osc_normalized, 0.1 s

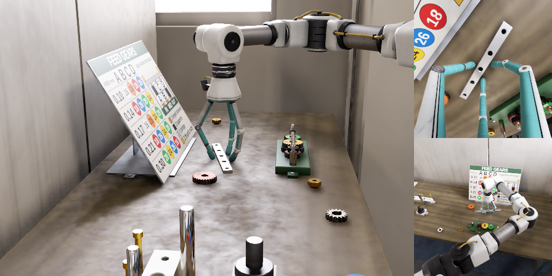R 402 -576 905, 0 0 -100, -87 50 0, 45, tips 0 -29 200, 26 14 199, -25 15 199. Base. Camera 1200 429 1324, -57 -77 -28, -80 60 -1

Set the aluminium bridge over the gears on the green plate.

[0.000, 0.000, 0.000, 0.000, 0.000, 0.000, 0.58, 0.000, 0.016, 0.000, -0.012, -0.007, -0.001, 0.013, -0.006, 0.000, 0.000, 0.000, 0.000]
